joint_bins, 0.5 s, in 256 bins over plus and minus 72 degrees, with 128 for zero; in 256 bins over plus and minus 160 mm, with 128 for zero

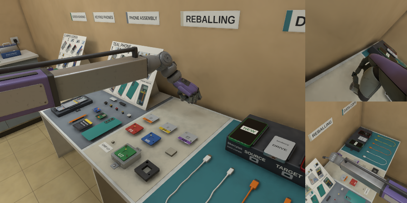R joints -5 86 300 -32 -66 74, 915 5 48, 9 9 -99, 52 -85 -3, 0, tips 18 36 104, 19 59 104, 7 34 77, -8 30 69, -18 31 62. Torso joints 659. Base. Camera 377 -580 491, 45 76 -47, 84 -54 -8

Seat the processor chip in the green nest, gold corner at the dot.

128 128 126 128 128 128 0 128 128 128 128 128 128 128 128 128 128 128 128 128 128 128 128 98 119 128
